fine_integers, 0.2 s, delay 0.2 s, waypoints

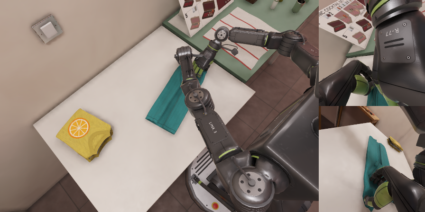R 498 -184 18, 0 3 -100, -1 100 3, 44, tips 15 17 124, 21 77 125, 4 76 125, -13 76 122, -28 77 110. L 606 -164 24, 0 0 -100, -66 75 0, 0, tips 16 -45 122, 21 -58 125, 4 -57 125, -13 -54 122, -28 -56 109. Base. Camera 168 379 942, 34 -25 -91, -67 -74 -4
49780,-18395,1843,134,-31381,-431,4434,1513,1710,12407,2104,7689,12527,396,7598,12505,-1258,7554,12171,-2804,7733,10955,60586,-16427,2391,11027,-29384,52,0,1557,-4476,12158,2116,-5819,12489,394,-5670,12478,-1274,-5412,12203,-2804,-5555,10930,0,0,0

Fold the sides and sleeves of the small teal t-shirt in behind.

49793,-18461,1667,126,-31387,-398,959,1653,4141,11979,2105,6262,12339,399,6706,12408,-1257,6751,12167,-2750,6943,10953,60648,-16382,2440,11029,-29382,48,0,1692,-5314,11842,2056,-5112,12275,415,-5398,12275,-1274,-5402,12202,-2796,-5551,10931,-7,-4,-5
